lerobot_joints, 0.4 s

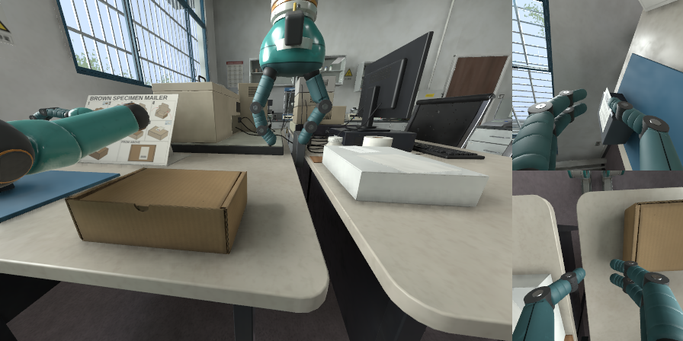R joints 114 40 -64 98 93 -100 -7, 473 -6 155, 1 -1 -100, -1 100 -1, 35, tips 0 -26 146, 12 26 147, -12 25 147. L joints 73 36 6 51 -57 -97 86, 587 626 140, -19 97 -17, 14 -14 -98, 30, tips 0 24 146, 12 -23 147, -12 -23 147. Torso joints 372. Base. Head 7 18. Camera 186 11 187, 94 11 -31, 12 -99 0
{"right_j1.pos": 113.7, "right_j2.pos": 40.3, "right_j3.pos": -63.6, "right_j4.pos": 98.5, "right_j5.pos": 92.6, "right_j6.pos": -100.5, "right_j7.pos": -6.9, "right_grip.pos": 28, "right_thumb_x.pos": 0.0, "right_thumb_y.pos": -26.4, "right_thumb_z.pos": 145.7, "right_index_x.pos": 11.5, "right_index_y.pos": 25.9, "right_index_z.pos": 147.1, "right_middle_x.pos": -11.5, "right_middle_y.pos": 25.3, "right_middle_z.pos": 146.7, "left_j1.pos": 72.7, "left_j2.pos": 36.1, "left_j3.pos": 5.5, "left_j4.pos": 51.4, "left_j5.pos": -57.2, "left_j6.pos": -97.4, "left_j7.pos": 86.0, "left_grip.pos": 24, "left_thumb_x.pos": 0.0, "left_thumb_y.pos": 23.9, "left_thumb_z.pos": 145.6, "left_index_x.pos": 11.5, "left_index_y.pos": -23.4, "left_index_z.pos": 147.0, "left_middle_x.pos": -11.5, "left_middle_y.pos": -23.1, "left_middle_z.pos": 147.1, "t1.pos": 371.6, "forward.pos": 0.0, "left.pos": 0.0, "turn_left.pos": 0.0, "pan.pos": 6.8, "tilt.pos": 18.3}

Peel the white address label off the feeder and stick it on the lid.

{"right_j1.pos": 113.6, "right_j2.pos": 40.3, "right_j3.pos": -63.7, "right_j4.pos": 98.5, "right_j5.pos": 92.5, "right_j6.pos": -100.4, "right_j7.pos": -6.9, "right_grip.pos": 28, "right_thumb_x.pos": 0.0, "right_thumb_y.pos": -26.7, "right_thumb_z.pos": 145.8, "right_index_x.pos": 11.5, "right_index_y.pos": 25.0, "right_index_z.pos": 146.4, "right_middle_x.pos": -11.5, "right_middle_y.pos": 25.5, "right_middle_z.pos": 147.0, "left_j1.pos": 68.7, "left_j2.pos": 43.3, "left_j3.pos": -10.4, "left_j4.pos": 50.0, "left_j5.pos": -39.8, "left_j6.pos": -103.7, "left_j7.pos": 91.1, "left_grip.pos": 24, "left_thumb_x.pos": 0.0, "left_thumb_y.pos": 24.5, "left_thumb_z.pos": 145.4, "left_index_x.pos": 11.5, "left_index_y.pos": -23.1, "left_index_z.pos": 147.2, "left_middle_x.pos": -11.5, "left_middle_y.pos": -23.8, "left_middle_z.pos": 146.7, "t1.pos": 372.4, "forward.pos": -0.1, "left.pos": 0.2, "turn_left.pos": 0.0, "pan.pos": 6.8, "tilt.pos": 18.2}
